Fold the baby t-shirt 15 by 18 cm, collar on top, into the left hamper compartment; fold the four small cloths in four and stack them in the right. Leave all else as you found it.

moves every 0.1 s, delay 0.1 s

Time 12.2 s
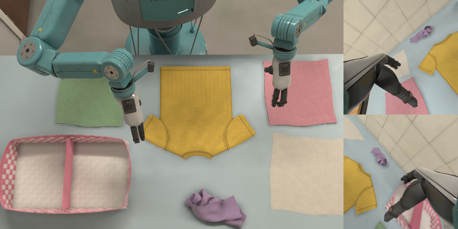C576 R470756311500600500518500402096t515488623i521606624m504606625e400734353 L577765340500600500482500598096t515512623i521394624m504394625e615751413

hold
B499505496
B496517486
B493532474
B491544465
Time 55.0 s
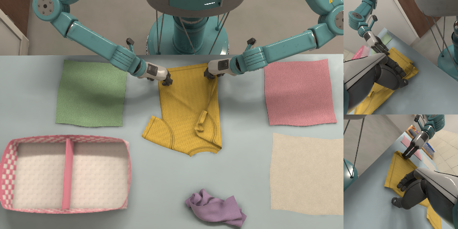C576 R484809361501600500598499481031t515524624i521570625m504570625e400750402 L538807366500600500600500496005t516464625i521443626m504444626e627747388

Lt500495500i500506500m500506500
L500500500500499500500t500495500i500506499m500506500
Rt500499501 Lt500493499i500507498m500506499
L500500500t500491497i499507498m500503498
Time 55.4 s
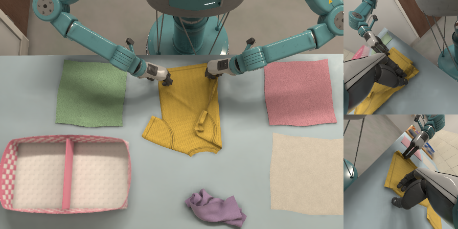C576 R484809361501600500598499482032t515524624i521570625m504571625e400750402 L537807366500600500600500496000t515462626i522448626m504450627e627747388

Lt502478492i498514495m500507496
Ri501501500 Lt503468485i497522490m501510494
Lt504464483i497523489m501511494
hold
Rt500500499m501500500
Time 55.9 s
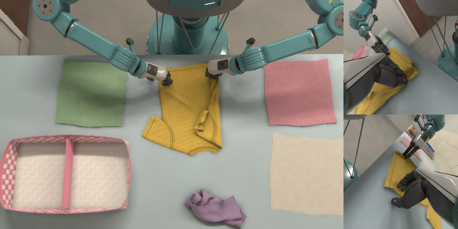C576 R484809361501600500598499481033t515523625i522571625m504571625e400750402 L537807366500600500600500496000t515461626i521449626m504452625e627747388

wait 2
Ri499500500
hold
Rm499499500
Rt500500501m499499501 L501499500
L501498500
L502497500
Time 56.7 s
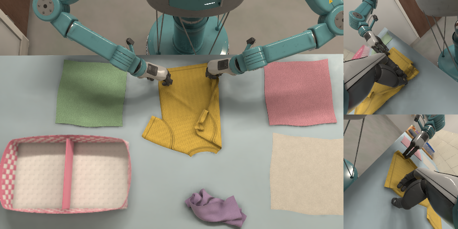C576 R484809362502600500598498482032t515523624i521570625m504570626e400750402 L538807366500600500600500496000t515461626i521449626m504452625e627747388

L503495500
L504493500500499500500
Rm500501500 L505493501
Ri500500501 L505493501500499500500
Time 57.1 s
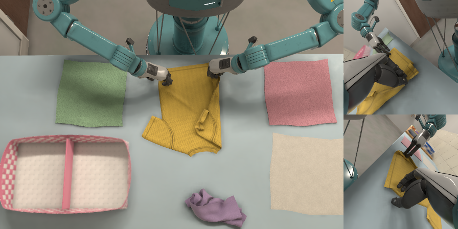C576 R484809361502600500598498482032t515523625i521570625m504570626e400750402 L539804367500600500600500497000t515461626i521449626m504452625e629745389

L505492501500499500500
L505493501500499500500
L504494501500499500500
L503495500
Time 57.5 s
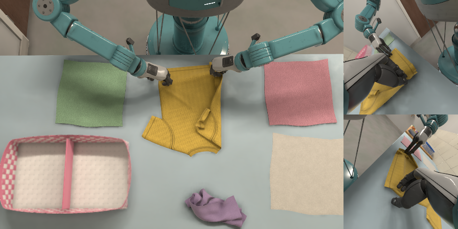C576 R484809361502600500598498482032t515523625i521570626m504570625e400750402 L541801367500600500600500499000t515461626i521449626m504452625e631744390

Ri501500500 L502496500
Le502495499
hold
Ri500501500
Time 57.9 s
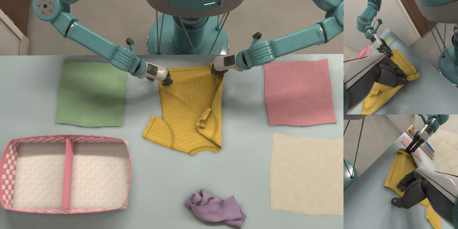C576 R484809361502600500598498482032t515523625i522570626m504570625e400750402 L542800367500600500600500499000t515461626i521449626m504452625e631742390

Ri500501499
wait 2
L499501499500500499500
Rm501500500 L498502499500500497500
L496502500500500495500
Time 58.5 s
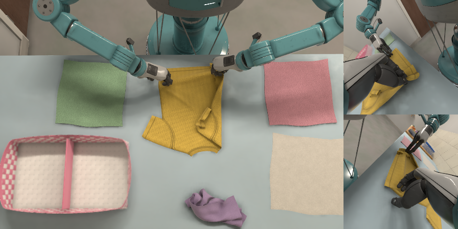C576 R484809361501600500598499482032t515523625i522571625m504571625e400750402 L541801367501600500600499499000t515461626i522449626m504452625e631742390

Ri499500500 L494503500500499494500
R498497498 L494504499500499492500
R496492497t500500499 L494504499500500491500
R494487494500499501500m499500500 L494503499500500491500
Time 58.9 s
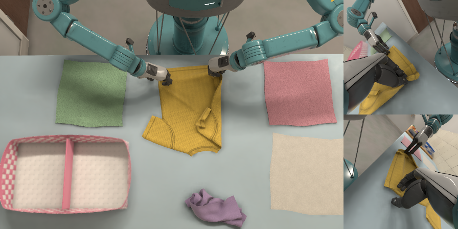C576 R483807361501600500598499482032t515523625i521571625m505571625e399749402 L539802367513599500599487500000t515461626i522449626m504452625e625742384

R493483492 L493503500500499490500
R492482490500500501500 L493504500500499489500
R491484489 L493505500500499487500
R491486486t500500501 L493504500500499486500
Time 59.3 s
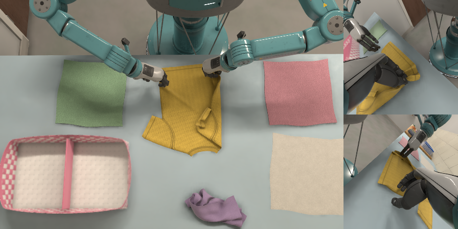C576 R479800357500600500598500482032t515523624i521571625m504571625e399746402 L537804367529596501596471501000t515461625i522449626m504452625e616741378

R491489484501502500500e500491495 L493504500500499486500
R491490479500504500500 L494505500500499486500
R490491476500505500500 L494505500500499486500
R490491474500506500500 L495504500500499488500
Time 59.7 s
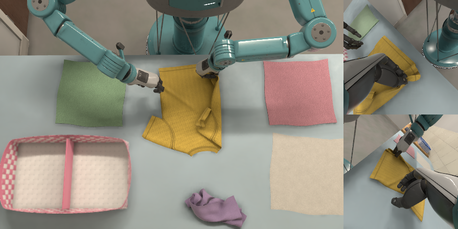C576 R475796348500600500597500477032t515523625i521571625m504571625e399743399 L535806367549587501587451502000t515461625i522449626m504452625e603740371

R490492474500507501500 L495503500500499490500
R491493476500507500500 L497502500500500493500
R492494479500506500500 L498501500500500495500
R494496484499504500500 L499501500
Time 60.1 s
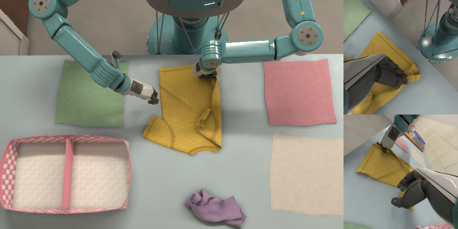C576 R471793338500600501595500468032t515523625i521571625m504571625e401742397 L534806367558581502581442503000t515461625i522449626m504452625e596740369

R496497489499503500500
hold
R500500498
hold
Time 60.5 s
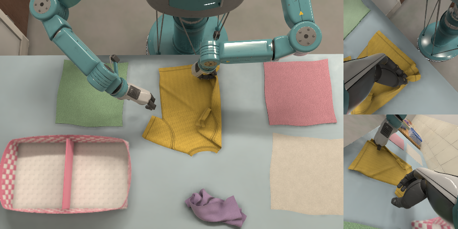C576 R470792335500600500594500466032t515523625i521571625m504571625e401742396 L534806367559581502581441503000t515461625i522449626m504452625e595740369

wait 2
Lt503475489i498514494m501503497
Lt501494496i499497499m500492499
Lt500508499i499493499m500488500
Lt500511499i500486500m500486501
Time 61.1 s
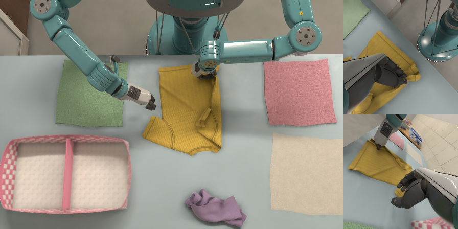C576 R470792335500600500594500466032t515523625i521571625m504571625e401742396 L534806367559581502581441503000t514460624i521446626m504448624e596740369

Lt501513500i500487499m500488501
Lt500506500i500493500m500494501
hold
Lt500499501i500499501m500498501
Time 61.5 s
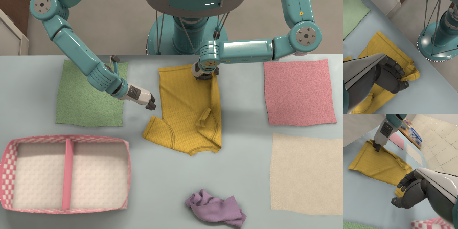C576 R470792335500600500594500466032t515523625i521571625m504571625e401742396 L534806367559581502581441503020t515472624i521436625m504436625e596740369

hold
Li501498501
hold
L500500500
L499499500m500497501
L497496500
L494492500500500501500
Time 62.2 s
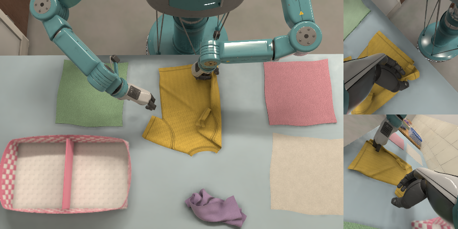C576 R470792335500600500594500466032t515523625i521571625m504571625e401742396 L534806367559581502581441503020t515471625i522435626m504435625e595739369

L492490500501500502500i499500500m500500501
L491489500501501502500m500501500
L491489500500501502500i500501499m500502499
L490488500500500504500
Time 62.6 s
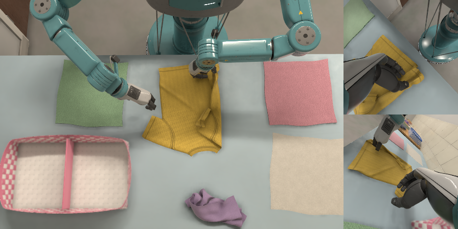C576 R470792335500600500594500466032t515523625i521571625m504571625e401742396 L530802367557582502582443502021t515471625i521435626m504434626e593738368

L489489500500500506500i500501500
L487489500499500509500e506497501
L486488500499500512500e509497502
L486488500500500514500
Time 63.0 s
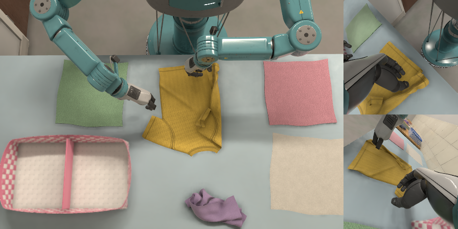C576 R470792335500600500594500466032t515523625i521571625m504571625e402742396 L525797367547588501588453502020t515471625i521436625m504436625e595736368

L485489500500500516500
R500500500 L485489500500500516500
L487489500499500516500
L488491500499500514500
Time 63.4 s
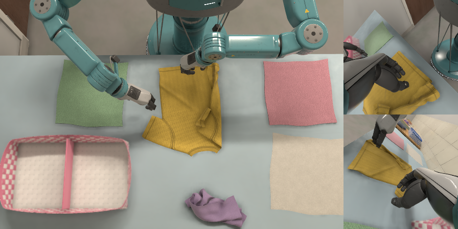C576 R470792335500600500594500466032t515523625i521571625m504571625e402742396 L518792367526597501596474502020t515471625i521436626m504436625e601739370

L490493500500500512500
L493496500500499509500
L495497500500500506500
L498498500500500503500
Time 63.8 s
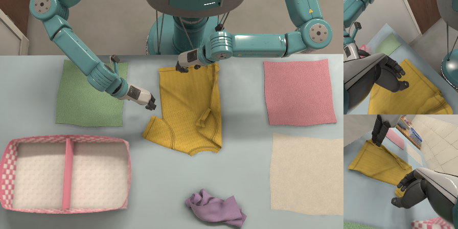C576 R470792335500600500594500466032t515523625i521571625m504571625e402742396 L513789367511599500599489503020t515471625i521436626m504436625e604742372

L499500500
hold
hold
R500501498t500504500i501499501m500497500 L498501501
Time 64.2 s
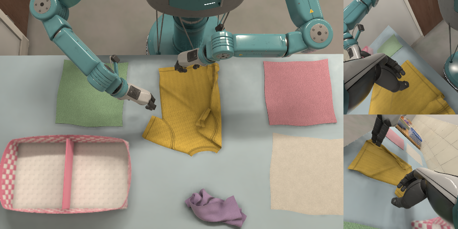C576 R470792335500600500594500466032t515523625i521571625m504571625e402742396 L513789367509600500600491503020t515471625i521436626m504436625e604742372

R501502495500501500500t500506500i501497501m500495500 L495502501
R502503492500501499500i500496500m500495500 L490504500500500501500
R502504489499502499500t500503499m500499499 L486506500
R503505485499502498500t500510497i500493498m500497499 L482508501500500502500
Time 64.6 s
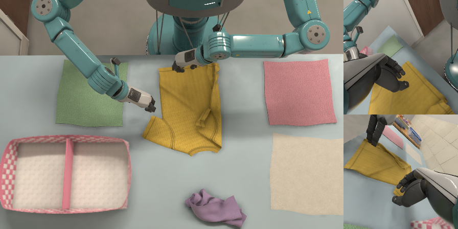C576 R471793332501600500593499464023t516529625i521567625m504566625e403743394 L509791367508600501600492503020t515471625i521436626m504436625e600743372

R504506483499502498500t499500500i500498500m500499500 L480508502
R504507481499502498500t500498501 L479509501500500502500
R504508480499503498500i500501501 L477510501499500502500
R503508480499503498500 L477511501499500502500
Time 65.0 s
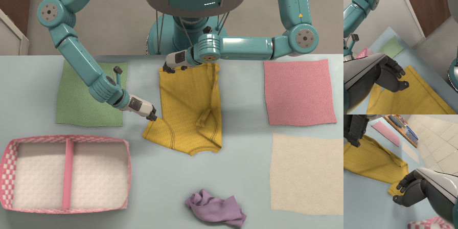C576 R473796324504600499592496461020t515530625i521565625m504565625e408745390 L500795368505600500600495503020t515471625i521436626m504436625e593747371

R503508482499502498500t500499500 L478511502e482505498
R504509484499502498500 L481511502500500502500
R503509486499502498500 L483510501
R502508489 L487510500
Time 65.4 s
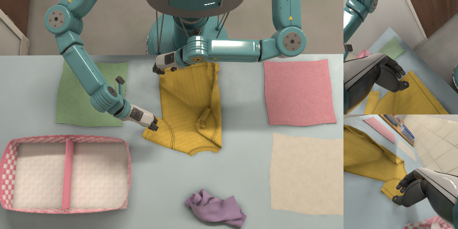C576 R474800317507600498591493459021t515529625i521565626m504565625e412748388 L492799368503600500600497503020t515471625i521436626m504436625e587749370

R502507492499501499500 L491509500
R501508495499501500500 L495509500500500501500
R501508497 L497509500
R500509498 L498509500
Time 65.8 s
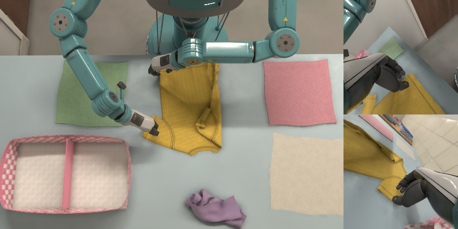C576 R475803314507600497590492457021t515529625i521565626m504565625e415750386 L488803368503600501600497503020t515471625i521436626m504436625e583752371

R500509499 L498509500
R500509499 L498509500
R500508499e502500499 L499508500
R500506500 L499505500
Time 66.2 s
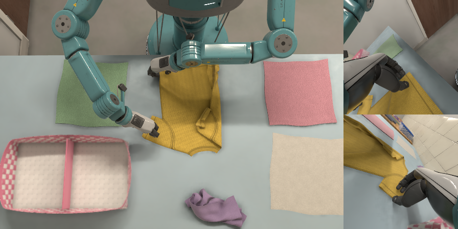C576 R475807314507600497590492457021t515529625i521565626m504565625e416751386 L487807368503600500600497503020t515471625i521436626m504436625e582754372

R500503500 L499503500
L500502500
hold
hold
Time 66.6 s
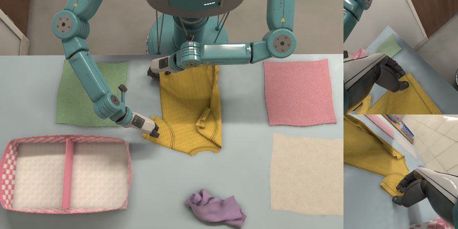C576 R475808314507600496590492457021t515529625i521565626m504565625e416751386 L487808368502600500600498503020t515471625i521436626m504436625e582754372

R500500500
hold
R500502500 L500501500
R500503500 L500502500
R500503500 L500503500
R501503500 L500503500
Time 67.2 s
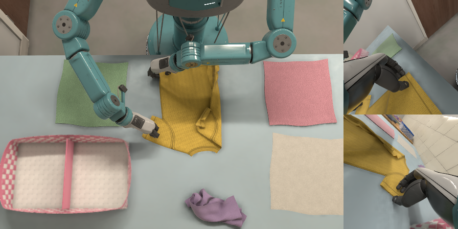C576 R475809314507600496590492457021t515529625i521565626m504565625e416752386 L487809368502600500600498503020t515471625i521436626m504436625e582755372

L500504500
R500503500 Lt500500499
hold
L500503500
Li500499500
Lt501500500
Li501498500
Rt499501500 L501502500
Li500499500
Lt501496500i500503500m500501500
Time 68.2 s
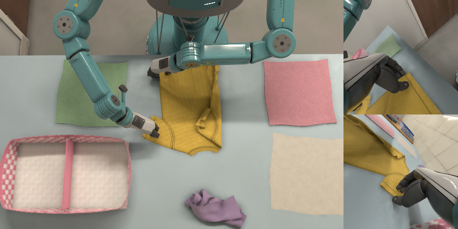C576 R475809314507600496590492457021t515528625i521565626m504565625e417752386 L487809368502600500600498503020t515471624i521436625m504436625e582755373

Rt500504500i500497500m500497500 Lt501491498i499506499m500503499
R501503499t500506500i500495500m500495500 L501503500t502481494i499513496m500506498
Ri500494500m500495500 Lt503473489i499518493m500510496
Rt500506500i500494500m500495500
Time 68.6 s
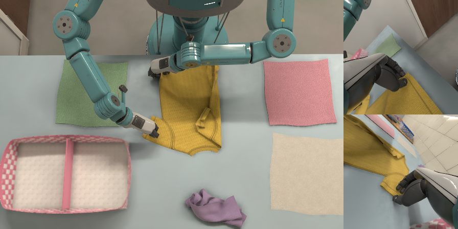C576 R475809313507600496590492457013t515532625i521560626m504561625e417752385 L487809368502600500600498503001t516458621i521444623m504441623e582755373

Rt500506500i500494500m500495500 Li500513495m500506498
Rt500506500i500494500m500495500 L500502500t502482492i499514495
Rt500506500i500494500m500495500 Lt502481491i499515494m500505498
Rt500507499i500493499m500495500 L501503500t502480491m501506498
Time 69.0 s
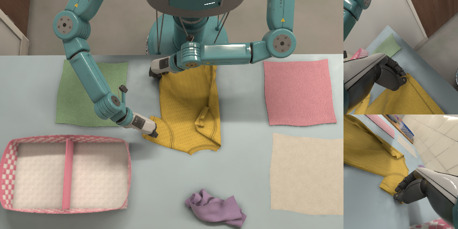C576 R475809313507600496590492457003t515537625i521555626m504556625e417752385 L487809369502600500600498503000t516458621i521444624m504444623e582755373

Rt500508499i500493498m500495500 Li499516493
Rm500495500 Lt502479490m500506498
Rt500503499i500497499m500494500 Li499517493m500506498
R500504500t501514495i498490497m501496498
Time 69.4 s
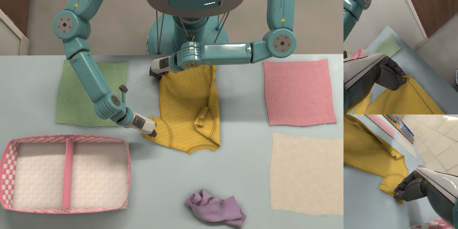C576 R475809314507600496590492457000t515539626i522552626m504550626e417752385 L487809369502600500600498503000t516458621i520444624m504446623e582755373

Rt503526489i497482493m501493495 Lt503478490
Rt504535483i497477489m501490493 Li499517493m500506498
R500503500 L501503500
Lt502477489i498518492
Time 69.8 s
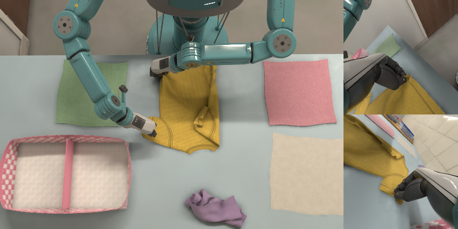C576 R475809314507600496590492457000t515541625i522549625m503549625e417752386 L487809368502600500600498503000t517458622i522444624m504448623e582755373

Li498519492m501505498
R501503499 L502503500
hold
Lt504476489
Lm500505497
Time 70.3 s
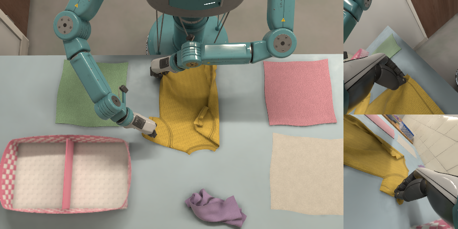C576 R475809313507600496590492457000t514541625i521549625m503549625e417752385 L488809369502600500600498503000t514458622i517445625m504448623e582755373

hold
R501504500 Li503520491
Lt504475488m501506497
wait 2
R500501500 L502502500500500500500
R500499500 L502501500
